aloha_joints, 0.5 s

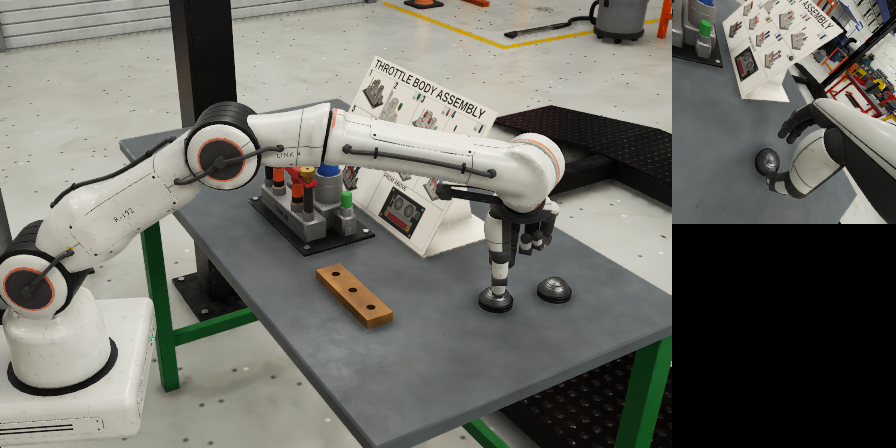R joints 8 49 51 14 89 -113, 788 43 66, 1 3 -100, 34 94 4, 70, tips 21 21 176, 34 112 178, 9 112 178, -14 57 93, -31 55 84. Torso joints 360. Base. Camera 401 -1045 764, 9 87 -48, 99 -10 0
[0.140, 0.852, 0.888, 0.236, 1.554, -1.975, 0.51, 0.021, 0.021, 0.176, 0.034, 0.112, 0.178, 0.009, 0.112, 0.178, -0.014, 0.057, 0.093, -0.031, 0.055, 0.084, 0.360, 0.000, 0.000, 0.000]

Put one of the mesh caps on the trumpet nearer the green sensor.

[0.141, 0.853, 0.954, 0.274, 1.489, -1.995, 0.51, 0.021, 0.021, 0.176, 0.034, 0.112, 0.178, 0.009, 0.113, 0.178, -0.014, 0.057, 0.093, -0.030, 0.056, 0.084, 0.360, 0.000, 0.000, 0.000]
